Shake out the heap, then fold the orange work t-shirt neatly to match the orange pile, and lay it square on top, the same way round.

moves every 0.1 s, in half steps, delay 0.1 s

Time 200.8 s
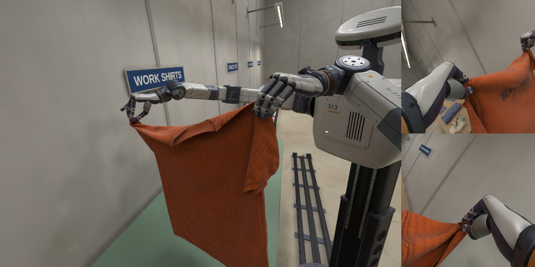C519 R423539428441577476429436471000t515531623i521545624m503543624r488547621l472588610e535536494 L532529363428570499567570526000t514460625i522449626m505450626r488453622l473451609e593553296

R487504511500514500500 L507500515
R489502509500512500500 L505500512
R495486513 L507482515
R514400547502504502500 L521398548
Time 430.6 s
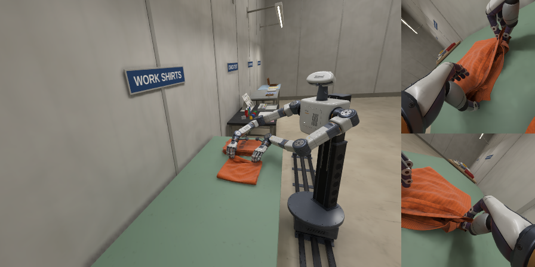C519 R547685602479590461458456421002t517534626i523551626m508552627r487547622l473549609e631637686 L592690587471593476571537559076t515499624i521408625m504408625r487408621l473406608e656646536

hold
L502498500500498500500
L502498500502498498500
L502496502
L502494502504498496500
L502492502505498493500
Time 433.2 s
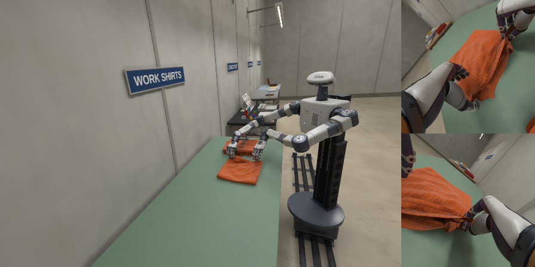C519 R547685602479590461458456421002t517534626i523551626m508552627r487547622l473549609e631637686 L595682587493599492571511569076t515499624i521408625m504408625r487407621l473406608e651636533

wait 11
L500504500502500500500
L500510500
L500516500
L498522500
L498524502
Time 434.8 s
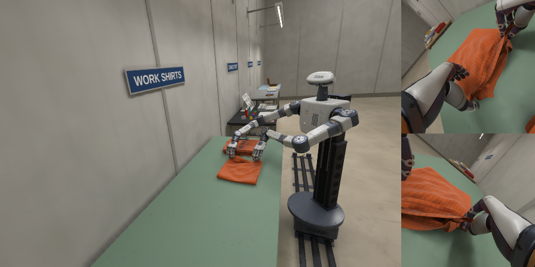C519 R547685602479590461458456421002t517534626i523551626m508552627r487547622l473549609e631637686 L594686587493600493571510569076t515499624i521408625m504408625r487407621l473406608e652637533

L500524502502500498500
L500522502
L500520500
L500516500
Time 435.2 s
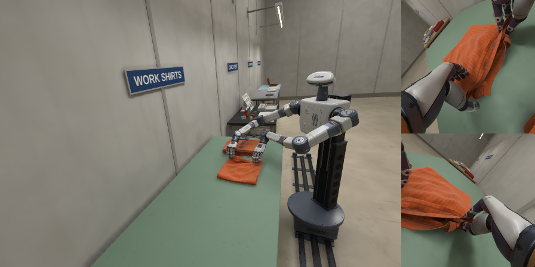C519 R547685602479590461458456421002t517534626i523551626m508552627r487547622l473549609e631637686 L594690588494600494572509569076t515499624i521408625m504408625r487407621l473406608e653640533

L500516500
L500516500
L500514500
L500512500
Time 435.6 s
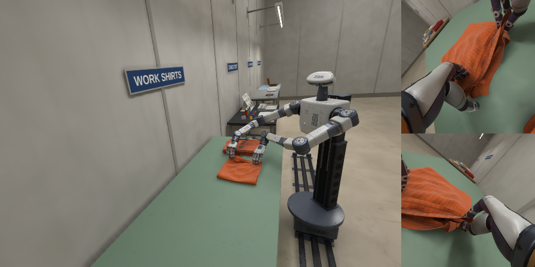C519 R547685602479590461458456421002t517534626i523551626m508552627r487547622l473549609e631637686 L594693587494600494572509569076t515499624i521408625m504408625r487407621l473406608e653641534

L500512500
L500512500
L500508500
L500506500
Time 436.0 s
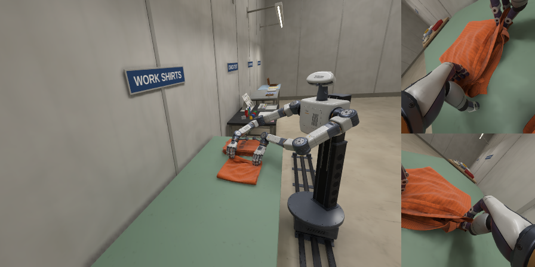C519 R547685602479590461458456421002t517534626i523551626m508552627r487547622l473549609e631637686 L594695588494600494572509569076t515499624i521408625m504408625r487407621l473406608e654642534

hold
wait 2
L498504498t500493500i500506500m500505500r500506500l500504502
L496506496
L495506494i500506500m500505500r500506500
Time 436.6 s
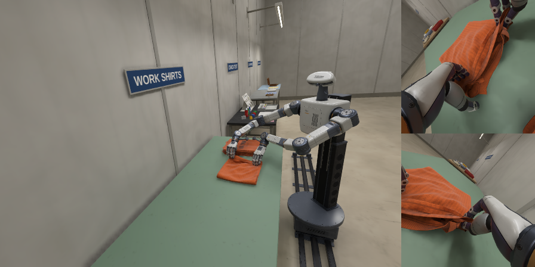C519 R547684602479590461458456421002t517534626i523551626m508552627r487547622l473549609e631637686 L594695587493600494571509569068t515494624i521411625m504411625r487412621l473410609e654642534

L498506496500500500500t500494500i500506500m500505500r500505500l500506500
L498506496t500494500i500506500m500505500r500505500l500505500
L498506496498500500500t500494500i500506500m500505500r500505500l500505500
L498506496498500500500t500494500i500506500m500505500r500505500l500505500
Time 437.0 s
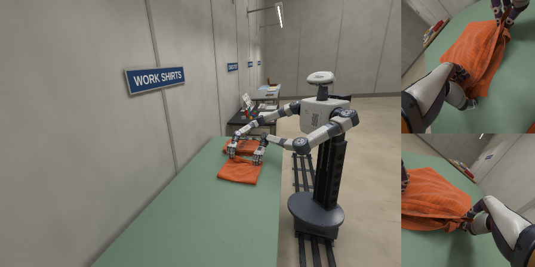C519 R547685602479590461458456421002t517534626i523551626m508552627r487547622l473549609e631637686 L593695586492599493571511569059t515490624i521416625m504416625r487418621l473416609e654642534

L498506496i500506500m500505500r500505500l500505500
L498506496498500502500t500495500i500506500r500505500l500505500
L496506496t500496500m500505500r500505500l500505500
L498506496498500502500t500496500i500505500r500505500l500505500
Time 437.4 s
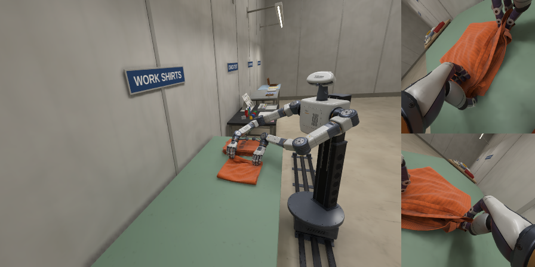C519 R547684602479590461458456421002t517534626i523551626m508552627r487547622l473549609e631637686 L593695586491599492571512569051t515486624i521420625m504420625r487423621l473422609e654642534

L496506496498500502500t500495500i500505500m500504500r500505500l500505500
L498506496496500502500i500505500m500504500r500505500l500505500
L498506496496500502500t500496500i500505500m500504500r500505500l500505500
L498508496496500502500t500496500i500505500m500504500r500505500l500505500
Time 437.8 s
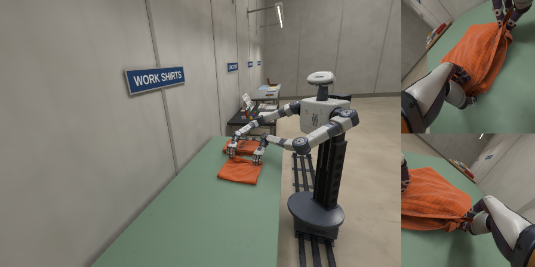C519 R547684602479590461458456421002t517534626i523551626m508552627r487547622l473549609e631637686 L592695585489599490571515569044t515484624i521425625m504424625r487429621l473429609e654642534

L495508494496500504500t500496500i500505500m500504500r500505500l500505500
L495508494494500505500t500495500i500505500m500504500r500505500l500505500
L495508494492500505500i500505500m500504500r500505500l500505500
L495508494492500505500t500495500i500505500m500504500r500505500l500505500
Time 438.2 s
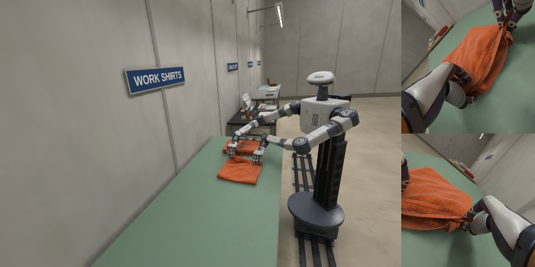C519 R547684602479590461458456421002t517534626i523551626m508552627r487547622l473549609e631637686 L591694585486598487571519568037t514481624i521430625m504429625r487435622l473436609e654642535

L497510494493500507500t501500500i500505500m500504500r500505500l500505500
L497510494491500509500i500505500m500504500r500505500l500505500
L497510494487500511500i500506500m500504501r500505500l500505500
L495512494485498513500i500506500m500504501r500505500l500505500e509518515
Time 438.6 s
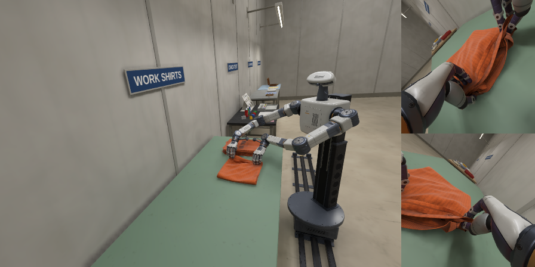C519 R547684602479590461458456421002t517534626i523551626m508552627r487547622l473549609e631637686 L591694585480596481569528566032t515482624i521437626m504433626r487441622l472442609e653642536

L495514494483498516500i500506500m500505500r500506500l500505500e516528517
L497516494487498511500i500506500m500506500r500506500l500505500e513524513
Li500506500m500506500r500506500l500505500
Li500507500m500506500r500506500l500505500
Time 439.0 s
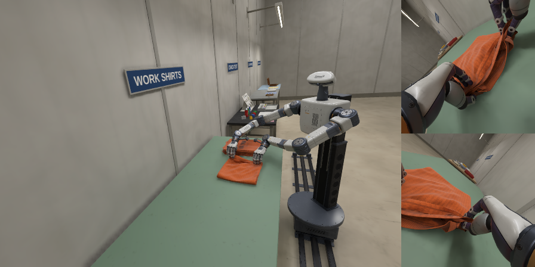C519 R547684602479590461458456421002t517534626i523551626m508552627r487547622l473549609e631637686 L591693585474594476567535565024t515480623i521443626m504439626r487447622l472448609e655645538

Lt500501501i500507499m500506499r500506500
Li500507499m500506499
Li500507499m500506500
Lm500505500
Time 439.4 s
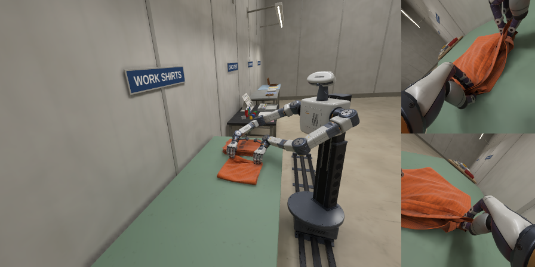C519 R547684602479590461458456421002t517534626i523551626m508552627r487547622l473549609e631637686 L591693585474593476567536565016t515479624i521450626m504446625r487453622l472451609e655645538

Lm500505500
Lt500498501i500501500
Lt501485498i499505498m500503498
Lt502472493i498512495m501507496
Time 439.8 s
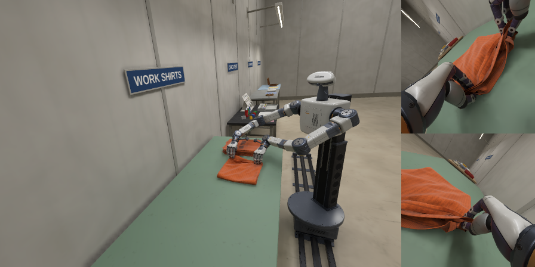C519 R547684602479590461458456421002t517534626i523551626m508552627r487547622l473549609e631637686 L591694584474593476567536565007t516473624i521453625m504450625r487453622l472451609e655645538

Lt503465488i498517492m501510495
L499512494498500500500t503469488i499518491m501511495
Lt503469488m501511495
L500510496t503469488m502512495
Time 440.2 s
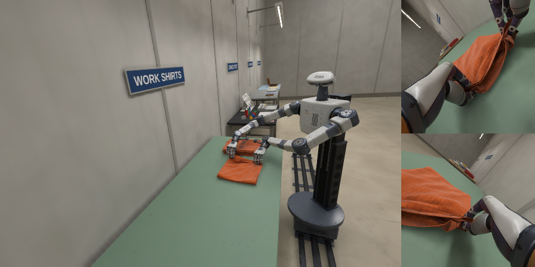C519 R547684602479590461458456421002t517534626i523551626m508552627r487547622l473549609e631637686 L590694584473593475567537565003t516470624i521452625m504451626r487453622l472451609e655645538

Lt503468488
Lt503468487
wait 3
L500508496
R498498498 L501504494500502498500
R498496498502500500500 L501496494
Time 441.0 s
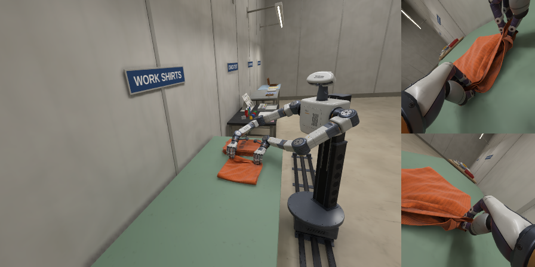C519 R547684602479590461458456421002t517534626i523551626m508552627r487547622l473549609e631637686 L590694584473593475567537564003t516469624i521451625m502452626r487453622l472451609e655645538

R498494498 L501490494502504498500
R498492498502500498500 L502486496m503510494
R500492498502500498500 L502482498502504498500
R500492498 L502480498
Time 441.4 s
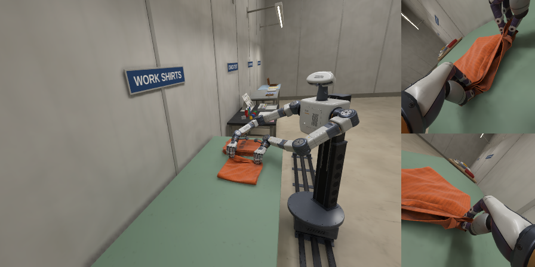C519 R546683602480590462457457420002t517534626i523551626m508552627r487547622l473549609e630636686 L591691583474594476569535563002t516469624i521451625m502452626r487453622l472451609e655644535

R500494500502500500500 L502480498500504500500
R498492498 L502482498500504500500
R498492498502500498500 L502480500502506500500
R498488496502500498500 L502478498502506498500
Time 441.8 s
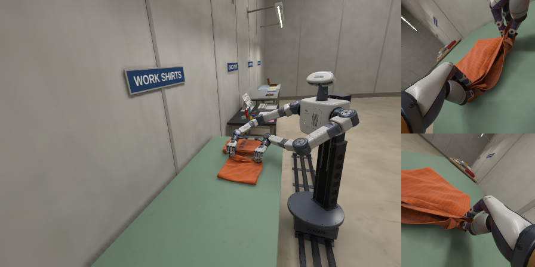C519 R546682602480591463457458420002t517534626i523551626m508552627r487547622l473549609e629634686 L591688583474594477571535561002t516468624i521451625m502452626r487453622l472451609e654642533

R498484496504500498500 L502474496500506498500
R497482494 L499472494500506500500
R495480494504500500500e490476499 L499470494500506500500
R495478494504500498500 L501470494500508500500e494480478
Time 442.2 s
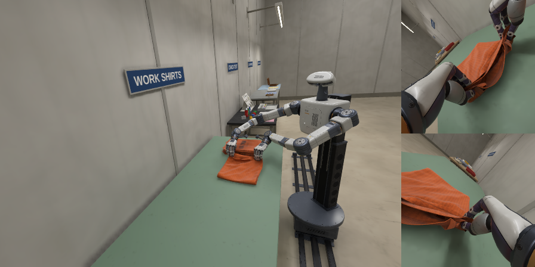C519 R546678601482592465457461419002t517534626i523551626m508552627r487547622l473549609e627631686 L591682582473594479574534558002t517468624i521451625m502452626r487453622l472451609e653640529

R495478494504500498500t503537482 L501470492500508500500e494478478
R497478494504500498500 L501470494500508500500
R497480494 L501470494500508500500
R497478494504500500500 L499468494500506500500
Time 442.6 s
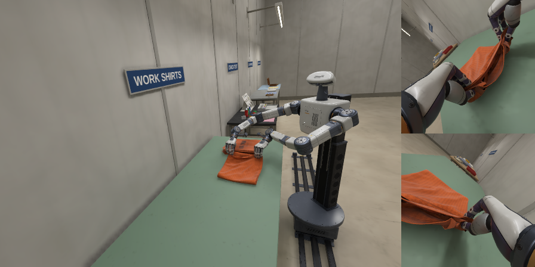C519 R545674600483593468456463418002t517534626i523551626m508552627r487547622l473549609e626627685 L591676581472594480577534554002t517468624i521451625m502452626r487453622l472451609e652636525

R495480494504500498500 L499470494500506500500
R495482494 L501476494500506500500
R498488496 L502482496
L500490498500502500500
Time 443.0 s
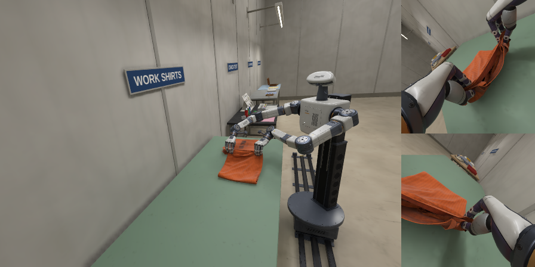C519 R544670599484594469456465417002t517534625i523551626m508552627r487547622l473549609e624624684 L591670579471594482579534550002t517468624i521451625m502452626r487453622l472451609e652634522

hold
hold
hold
R500498500
L500498500
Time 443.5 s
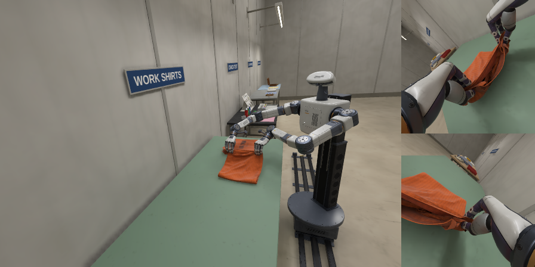C519 R544670599484594469456465417002t517534625i523551626m508552627r487547622l473549609e624624684 L591670579471594482579534550002t517468624i521451625m502452626r487453622l472451609e652634522

R498490496502500500500 L498492496
R495482490 L495482490
R490470483 L492472483
R490464479 L492464477e496476480
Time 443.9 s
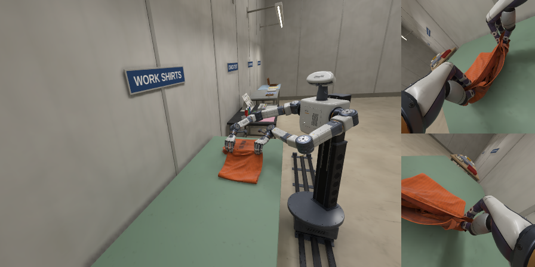C519 R543667597484594470456466417002t517534625i523551626m508552627r487547622l473549609e623622683 L590667578471594482579534550002t517468624i521451625m502452626r487453622l472451609e652632520

R490460477 L490460475e494472480
R490458477502500500500 L490458477500498500500
R488458477 L490460477
R488458477 L488458475
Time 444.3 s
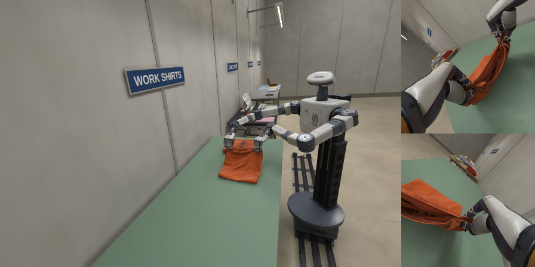C519 R541657592484594471456467417002t517534625i523551626m508552627r487547622l473549609e621618679 L588658572471594481579534551002t517468624i521451625m502452626r487453622l472451609e651627516

R490460477502500498500 L488458475500498500500
R488458477 L490458477
R488458475e488470475 L490458477
R490458477 L490460475
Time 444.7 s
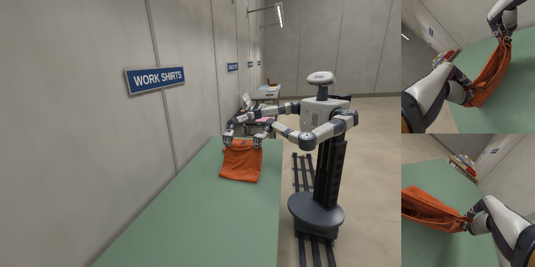C519 R539649587485595471455468416002t517534625i523551626m508552627r487547622l473549609e618614674 L585649567471594481579534552002t517468624i521451625m502452626r487453622l472451609e651623513

R490458477502500500500 L490460477500498500500
R490458477 L490460477e499472486
R488458477 L488458477
R488460479 L488458475
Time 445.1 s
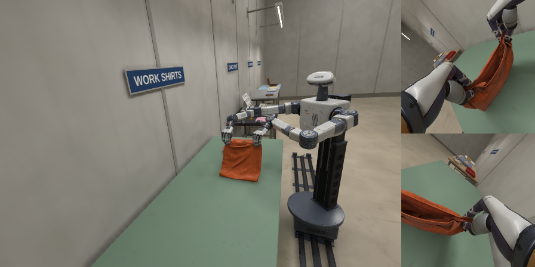C519 R537642583485595472455469416002t517534625i523551626m508552627r487547622l473549609e616609668 L583642563472594481578534552002t517468624i521451625m502452626r487453622l472451609e651618510

R492456481 L492458479
R497456484 L496456480498498502500
R499454488498502502500 L496454482
R499454490 L497454484498500502500
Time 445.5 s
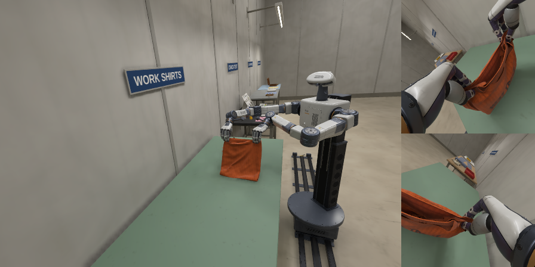C519 R536633579485595472455468416002t517534625i523551626m508552627r487547622l473549609e615605665 L582633559471594480577535553002t517468624i521451625m502452626r487453622l472451609e651614508

R499452488498502502500 L497454484
R497454486498502500500 L496454482e501468490
R499456486498502500500 L496454482498500502500e503456486
R499454488498502500500 L496454482e504444482
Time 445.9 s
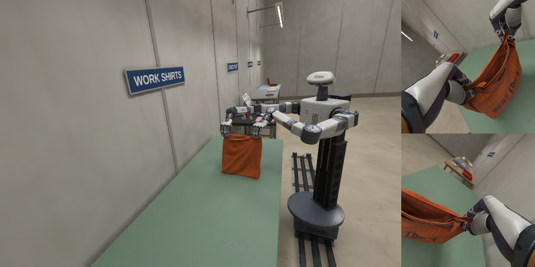C519 R535623576484594471454467418002t517534625i523551626m508552627r487547622l473549609e614601662 L581623555470593479577537552002t517468624i521451625m502452626r487453622l472451609e651607505

R501456490498504502500e499486492 L499456484e506442483
R503456492498504502500e502470498 L501456484e508448481
R516464497498508502500 L506464483e509462485
R528470503500512500500 L514472483e512478479
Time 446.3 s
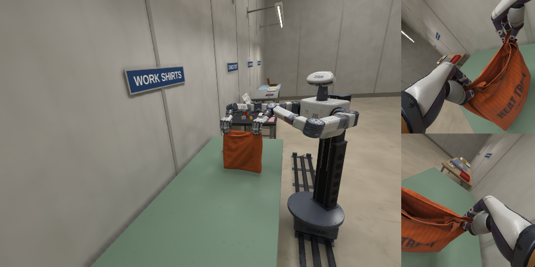C519 R537615575482594471451465420002t516534625i523551626m508552627r487547622l473549609e615595663 L582615551470593479577537552002t517468624i521451625m502453626r487453622l472451609e653597502

R537478507500514500500 L521476484498502502500
R539476508498514500500 L521474484
R539476506498514502500 L521476486500502500500
R539476506498514500500 L519476484
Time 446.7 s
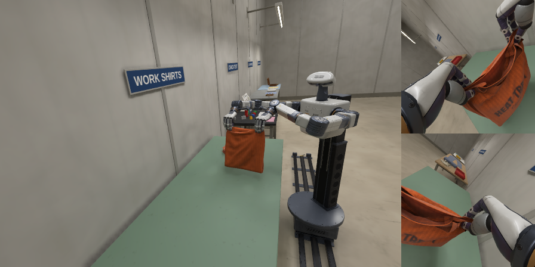C519 R545610577478593472443464426002t516534625i523551626m508552627r487547622l473549609e617591671 L586610548468593479577538551002t517468624i521451625m502452626r487453622l472451609e655595498

R537476507498516500500 L519476484
R537476507498516500500 L519476484e516472478
R537476507500514500500 L521476484500502500500e522460474
R539476506500514500500 L521474484e522454478
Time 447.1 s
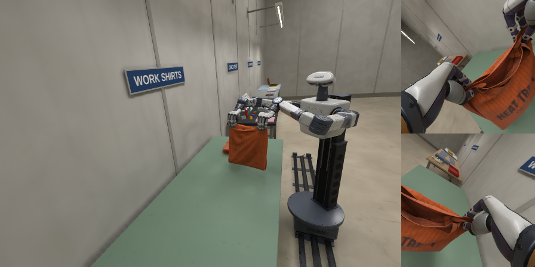C519 R551606578475593473437463432002t516534625i523551626m508552627r487547622l473549609e620586677 L589606546468593480578538550002t517468624i521451625m502452626r487453622l472451609e658590494

R539474506500514500500 L521476484500502498500e524456478
R537478507500514500500 L521476484e524456482
R537480507500514500500 L521478486500502500500e524464482
R539482506500514502500 L521482490500502500500e522472482
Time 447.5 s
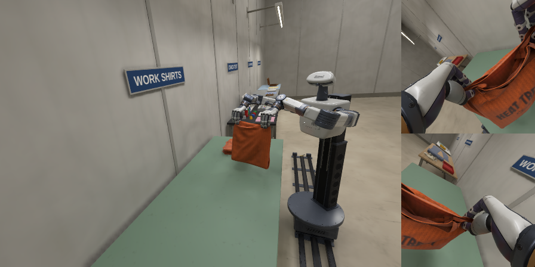C519 R558601579472593475430463439002t516535625i523551626m508552627r487547622l473549609e623581681 L593601542468593480578538549002t517468624i521451625m502453626r487453622l472451609e663582490

R541488506500512500500 L521490492500502500500e517484484
R543494508500512500500 L524494496500504500500e515492485
R543498508500512500500 L524498496500504498500e515492485
R545498508500512500500 L524498498500504498500e517486486
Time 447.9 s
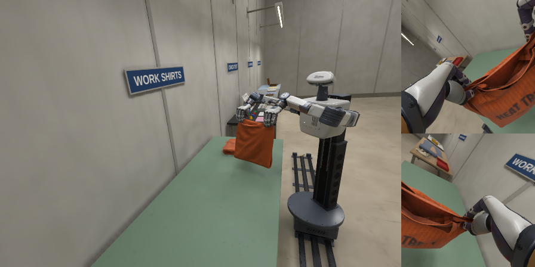C519 R568599581469592478425462446002t515535625i523550626m508552627r487547622l473549609e625579684 L598600541468593481580537547002t517468624i521451625m502453626r487453622l472451609e666579487

R543496508500510500500 L524496498500504500500e519482486
R543498508500510500500 L526496498500504500500e519484486
R545496506500512500500 L526496498500504500500e517490486
R545498506502512498500 L524498496500504500500e515496487
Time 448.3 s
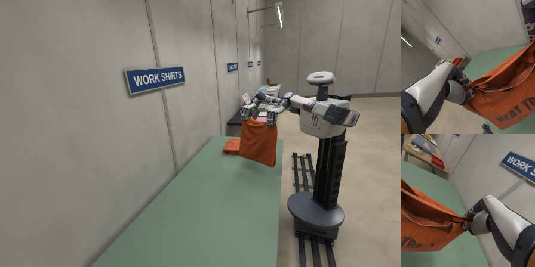C519 R577599583467592480421462453002t515535625i523550626m508552627r487547622l473549609e626577686 L603599541467593482581538545002t517468624i521451625m502453626r487453622l472451609e670576484

R543498506502512498500 L524498496500504500500
R543496506500510500500 L524498496500504500500
R543496506500510500500 L524496496500504498500e515492489
R543498508500512500500 L524496498500504498500e519484488
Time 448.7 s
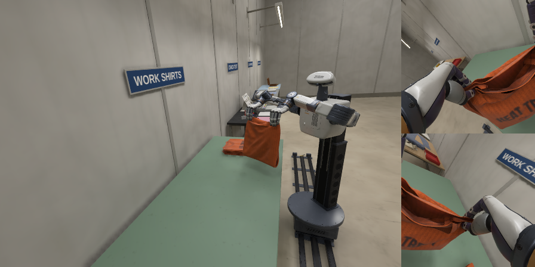C519 R584598584466593482418462458002t515535625i523550626m508552627r487547622l473549609e627575686 L607599540467593483582537543002t517468624i521451625m502453626r487453622l472451609e673576481

R545496508502512500500 L526496498500504500500e521482490
R545496508502512500500 L526498498500504500500e523484488
R545496506500512498500 L524498498500504500500e519488488
R543498506500512500500 L524496496500504500500
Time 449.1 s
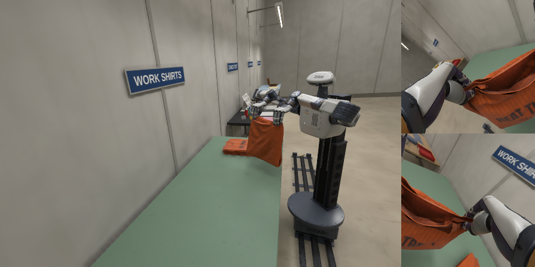C519 R593598586465593485414462465002t515535625i523550626m508552627r487547622l473549609e628572685 L612598540466593484583538540002t517468624i521451625m502453626r487453622l472451609e677573479

R543498508500510500500 L524496496
R543498508502510500500e507476491 L524498498500504500500
R535496507502510498500 L520498498
R526498504 L516498499
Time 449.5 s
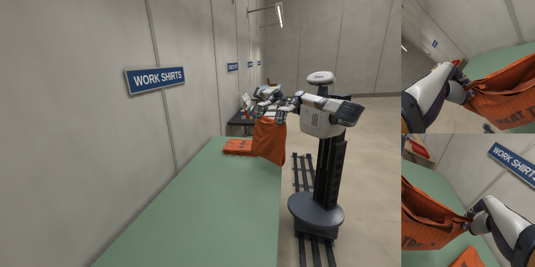C519 R602597587464593489412463472002t515535625i523550626m508552627r487547622l473549609e629568683 L617598539466593485584538538002t517468624i521451625m502453626r487453622l472451609e680573477

R512498501500504500500 L508498499500502498500
hold
hold
hold
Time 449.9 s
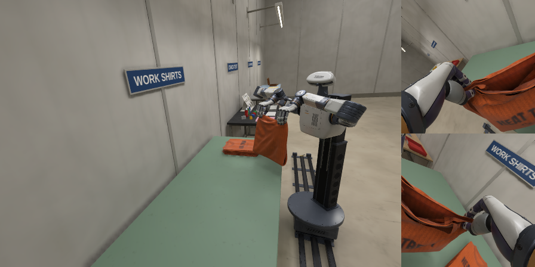C519 R603597588464593489411462473002t515535625i523550626m508552627r487547622l473549609e629567682 L618598539466593485585537538002t517468624i521451625m502453626r487453622l472451609e680573476

R502500500
hold
hold
R502500500
